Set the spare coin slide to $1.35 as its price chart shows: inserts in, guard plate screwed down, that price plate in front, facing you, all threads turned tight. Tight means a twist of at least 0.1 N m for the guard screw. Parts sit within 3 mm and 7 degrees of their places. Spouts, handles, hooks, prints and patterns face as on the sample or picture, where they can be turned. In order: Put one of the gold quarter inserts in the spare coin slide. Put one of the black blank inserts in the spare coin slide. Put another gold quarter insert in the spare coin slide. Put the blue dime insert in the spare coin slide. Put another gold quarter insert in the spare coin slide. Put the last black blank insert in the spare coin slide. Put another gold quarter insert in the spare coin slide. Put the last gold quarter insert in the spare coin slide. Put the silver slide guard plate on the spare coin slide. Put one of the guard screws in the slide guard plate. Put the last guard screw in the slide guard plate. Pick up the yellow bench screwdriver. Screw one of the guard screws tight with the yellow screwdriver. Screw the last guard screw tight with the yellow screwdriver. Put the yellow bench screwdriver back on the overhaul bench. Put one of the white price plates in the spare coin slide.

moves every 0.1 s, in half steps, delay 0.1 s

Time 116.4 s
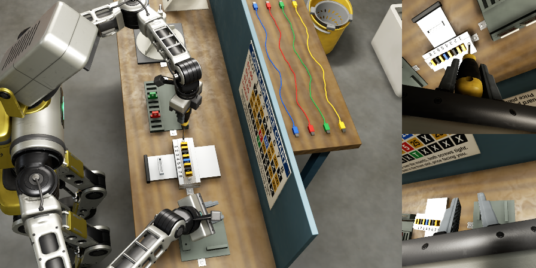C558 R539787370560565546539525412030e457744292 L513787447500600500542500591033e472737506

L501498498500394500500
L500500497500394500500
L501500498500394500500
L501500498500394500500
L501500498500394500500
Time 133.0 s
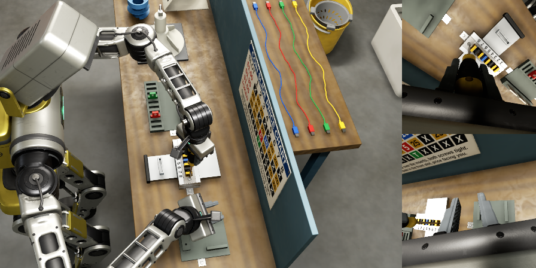C558 R539787370560565546539525412030e457744292 L520786410500600500428500569033e481732470

L502498501501384498500
L502498501501384498500
L502500501500386500500
L502500501500386500500
L503500502500384500500
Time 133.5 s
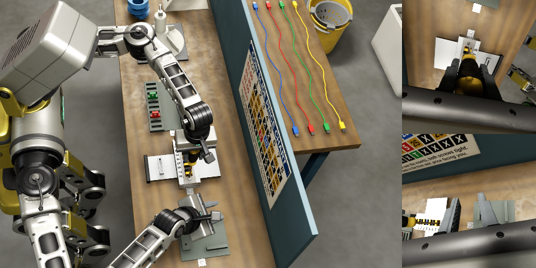C558 R539787370560565546539525412030e457744292 L521786411500600500404500471033e480730470

L500500503500384500500
L500500503500384500500
L499498502501384498500
L499498502501384498500e496480499
L498500503500384500500
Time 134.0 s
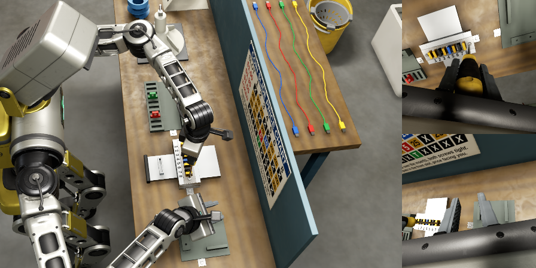C558 R539787371560565546539525412030e457744292 L521786411500600500479500402033e480728470

L498500503500384500500
L497500500500384500500
L497500500500392500500
L498506499500432500500
L500514500500482500500
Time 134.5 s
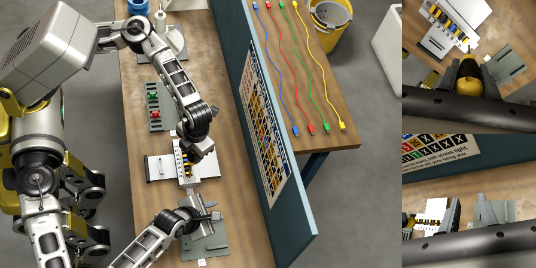C558 R539787370560565546539525412030e457744292 L520786412500600500571500430033e479724470

L500512500500544500500
L502506501500590500500
L503506500502612501500
L503506500502618501500
L501506498500620500500
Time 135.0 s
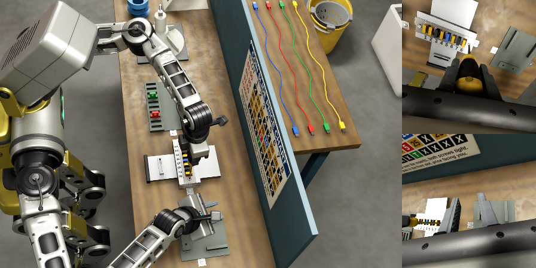C558 R539787370561565546539525412030e457744292 L521787411500600500520500402033e480726471

L500506500500620500500
L501506498502618501500
L501506498502618501500
L498506499502620501500
L498506499500620500500
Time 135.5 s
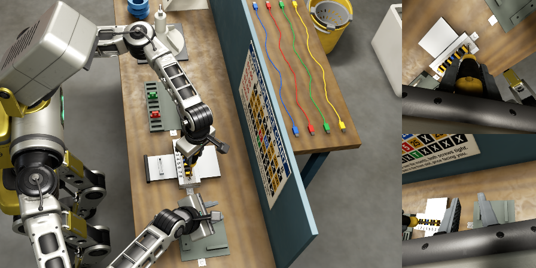C558 R539787370560565546539525412030e457744292 L521788411500600500423500436033e480730470

L498506499500618500500
L500506500502618501500
L497506500502618501500
L497506500500620500500
L499506502500620500500
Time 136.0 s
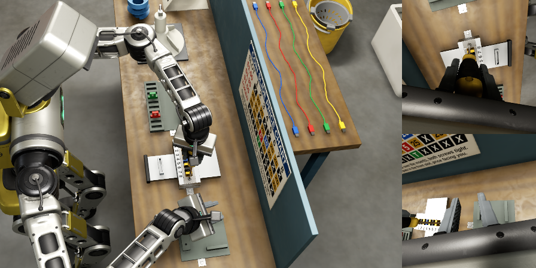C558 R539787370560565546539525412030e457744292 L520788410500600500407500536033e481732470

L499506502502618501500
L499506502502618501500
L498506503500620500500
L498506503500620500500
L498506503500618500500
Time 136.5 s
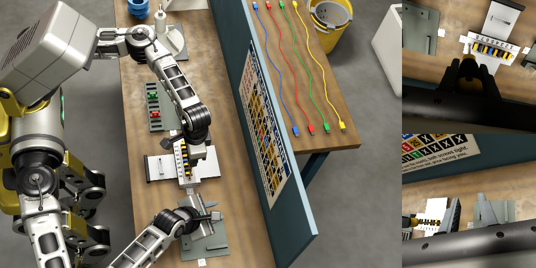C558 R539787371560565546540525412030e457744292 L520788410500600500488501599033e481734471

L500506503502618501500
L500506503502610501500
L500506503500572500500
hold
hold
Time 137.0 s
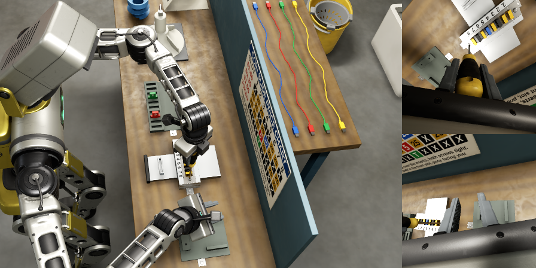C558 R539787370560565546539525412030e457744292 L519788411500600500566500575033e481735472

L500506500502502501500
hold
hold
L500498503500496500500
L500490503500486500500
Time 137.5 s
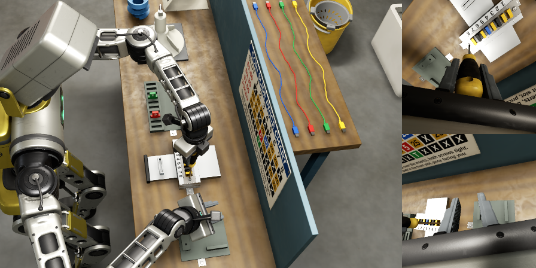C558 R539787370560565546539525412030e457744292 L520788411500600500566500575033e481735472

L500490500500448500500
L500494497500408500500
L501498498500390500500
L503500500500386500500
L502500497500384500500e498488496
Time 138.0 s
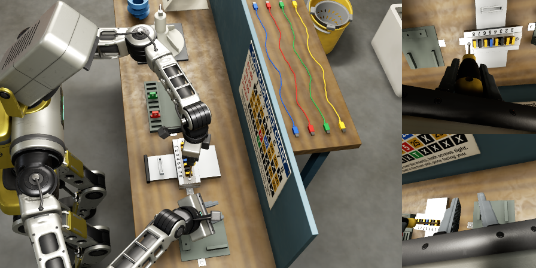C558 R539787370560565546539525412030e457744292 L520786411500600500505500600033e481733471

L502500497500384500500
L501498498500384500500
L503500500500384500500
L503500500500384500500
L502500501500384500500
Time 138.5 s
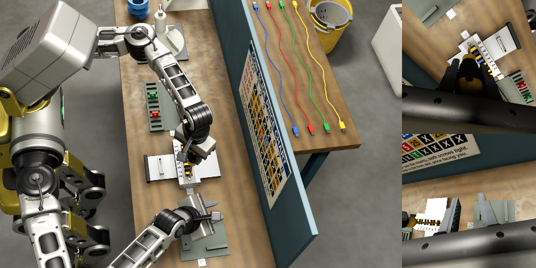C558 R539787371560565546539525412030e457744292 L520786410500600500415500552033e480731470

L502498501501384498500
L502498501500384500500
L502500501500384500500
L502500504500384500500
L500500503501386498500
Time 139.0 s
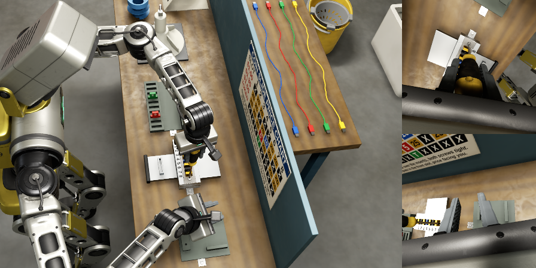C558 R539787370560565546539525412030e457744292 L521786411500600500413500451033e480730470

L500500503500386500500
L499500502500384500500
L500500503500384500500e497482498
L498498503500384500500
L499498502500384500500
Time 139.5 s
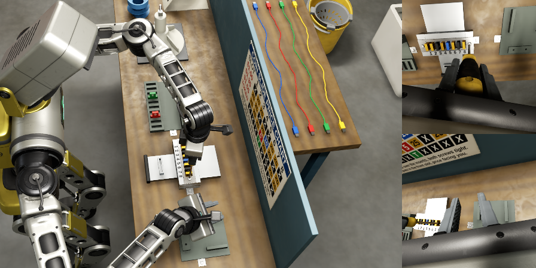C558 R539787371560565546539525412030e457744292 L521786411500600500500500400033e480727470

L497500500500384500500
L497502500500392500500
L497508500500432500500
L500514500500482500500
L500510500500542500500
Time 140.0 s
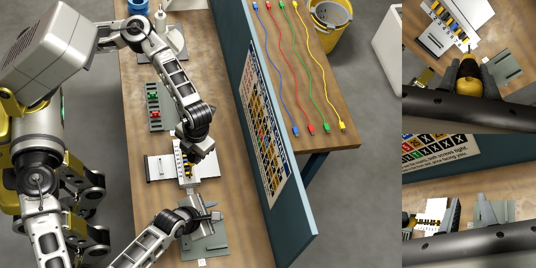C558 R539787370560565546539525412030e457744292 L520787412500600500574500432033e479724470

L503506500502590501500
L503506500502614501500
L501506498500618500500
L500506500500618500500
L501506498500620500500
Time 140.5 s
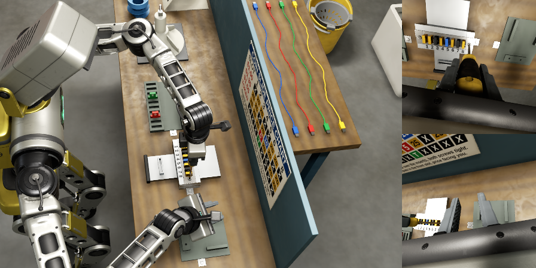C558 R539787370560565546539525412030e457744292 L521788411500600500499500400033e480727470

L501506498502620501500
L501506498502618501500
L498506499500618500500
L498506499500620500500
L498506499500620500500
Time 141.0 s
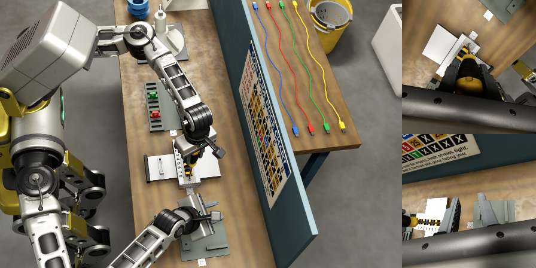C558 R539787370560565546539525412030e457744292 L521788411500600500411500453033e480730470

L498506499502618501500
L497506500502618501500
L497506500500620500500
L499506502500620500500
L499506502502618501500
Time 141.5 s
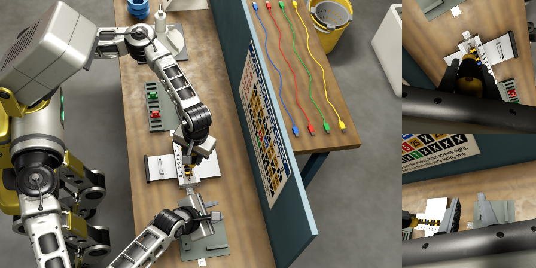C558 R539787370560565546540525412030e457744292 L520788410500600500417500556033e481732471

L499506502502618501500
L498506503500618500500
L498506503500620500500
L498506503500620500500
L500506503502618501500
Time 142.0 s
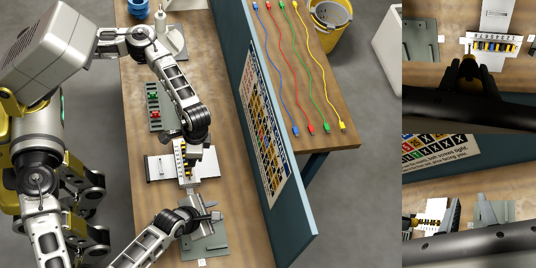C558 R539786371560565546540525412030e457744292 L520788411500600500509500600033e481734471

L500506503502610501500
L500506503500572500500
hold
L499506502500506500500
L500506500
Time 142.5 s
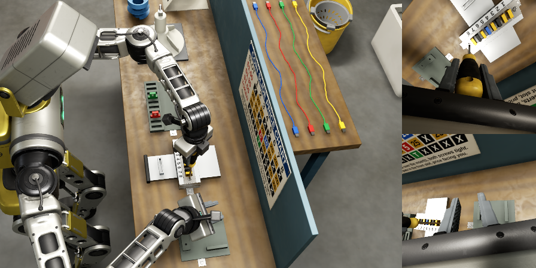C558 R539786371560565546540525412030e457744292 L520788411500600500566500575033e481735472

L500504500
L502498501502498501500
L500490500500486500500
L500490500500448500500
L500494500500408500500
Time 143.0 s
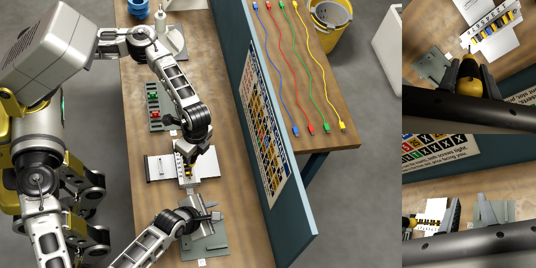C558 R539787370560565546539525412030e457744292 L520787411500600500559500581033e481734472

L501500498500388500500
L502500497500384500500
L502498497500384500500e498488496
L501498498500386500500
L503500500500386500500
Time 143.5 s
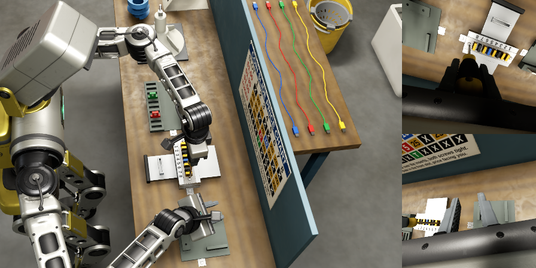C558 R539786370560565546539525412030e457744292 L520786410500600500462500593033e481732471

L503500500500384500500
L503500500500384500500
L502500501500384500500
L502500501500384500500
L502498501500384500500
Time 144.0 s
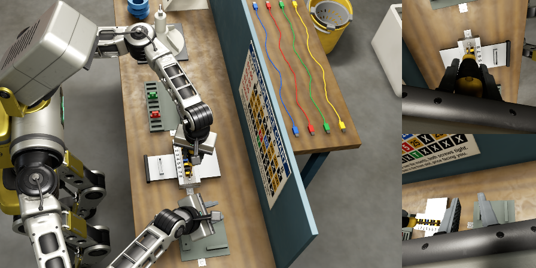C558 R539787370560565546539525412030e457744292 L521787410500600500401500512033e480731470

L502498501501384498500
L500500503501384498500
L500500503500384500500
L500500503500384500500e496482499
L500500503500384500500
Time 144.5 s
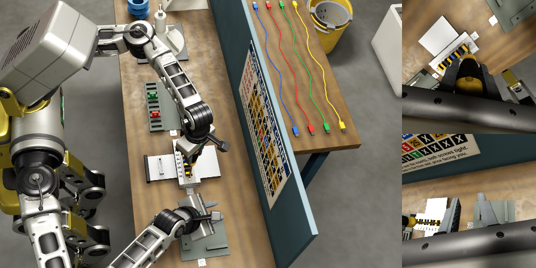C558 R539787371560565546539525412030e457744292 L521787411500600500441500419033e480729470

L499498502500384500500
L499498502500384500500
L498500503500386500500
L496500502500386500500
L497500500500392500500
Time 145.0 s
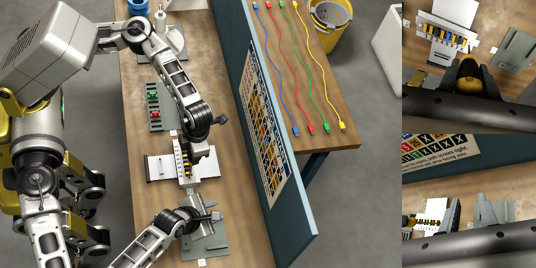C558 R539787371560565546540525412030e457744292 L520786412500600500541500409033e479725470

L497508500500430500500
L500514500500482500500
L503512500500544500500
L503506500502590501500
L503506500502612501500
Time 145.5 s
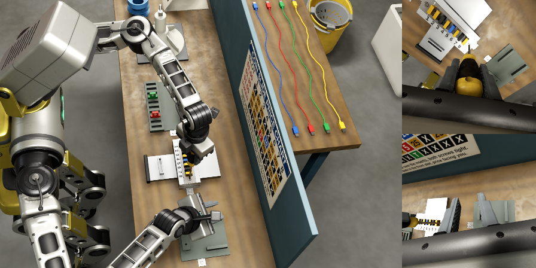C558 R539786370561565546539525412030e457744292 L520788412500600500558500418033e479724470

L501506498500618500500
L500506500500620500500
L500506500500620500500
L501506498502620501500
L501506498502620501500
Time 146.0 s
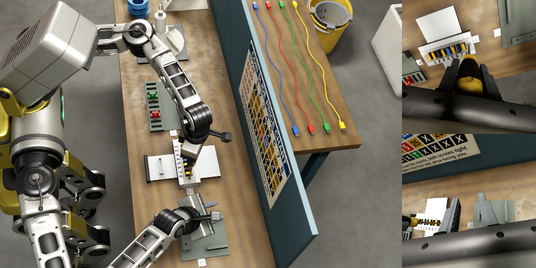C558 R539787370560565546539525412030e457744292 L521788411500600500457500410033e480728471

L498506499500618500500
L498506499500618500500
L498506499502618501500
L498506499502620501500
L497506500500620500500
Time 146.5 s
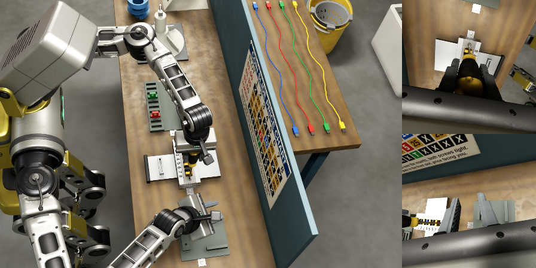C558 R539787370560565546539525412030e457744292 L521788410500600500400500494033e480731470

L497506500500618500500
L499506502502618501500
L499506502502620501500
L498506503502620501500
L498506503500618500500
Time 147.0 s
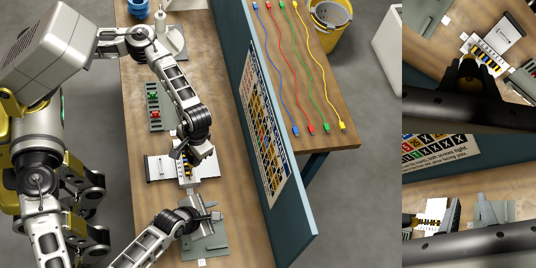C558 R539787370560565546539525412030e457744292 L520788410500600500448500585033e481733471

L498506503500618500500
L498506503502620501500
L500506503502620501500
L500506503502612501500
L500506503500570500500
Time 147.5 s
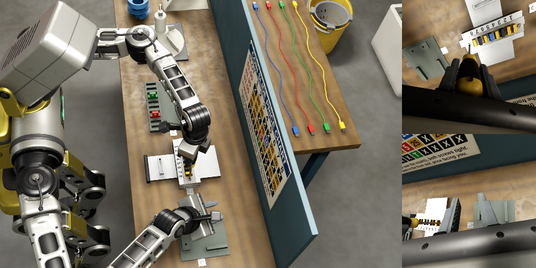C558 R539787370560565546539525412030e457744292 L520788411500600500549500587033e481734472

L499506502500528500500
hold
hold
L500498500502496501500
L500490500500486500500
